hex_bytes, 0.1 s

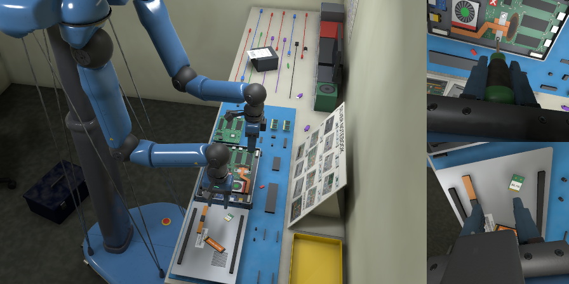R 4 1148 964, 0 100 0, 98 0 -20, 44. L 128 1086 1188, 0 100 0, 14 0 99, 30. Base. Camera 1259, -1 67 74, 100 1 0

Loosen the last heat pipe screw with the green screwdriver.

8008008008008008008968047FD8098017FFAE5C94800800800
